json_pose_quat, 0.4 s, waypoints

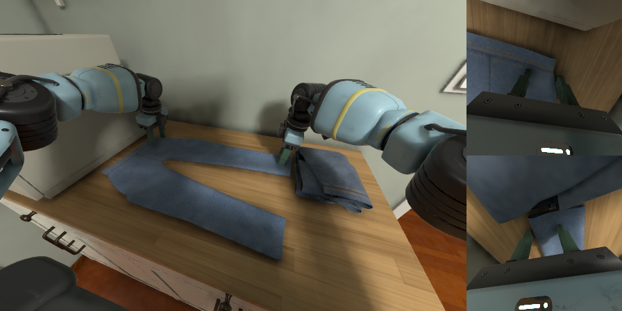R 672 -19 902, 1 14 -99, -100 3 0, 50. L 653 477 896, 0 15 -99, 100 -2 0, 50. Base. Camera 220 25 1245, 75 22 -63, 29 -96 0
{"right": {"position": [0.672, -0.019, 0.902], "rotation": [0.051, -0.696, 0.714, 0.048], "gripper": 0.050}, "left": {"position": [0.653, 0.477, 0.896], "rotation": [0.052, -0.711, -0.699, -0.052], "gripper": 0.050}, "base": [0.000, 0.000, 0.000]}

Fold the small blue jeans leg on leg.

{"right": {"position": [0.672, -0.019, 0.899]}, "left": {"position": [0.653, 0.477, 0.894]}}
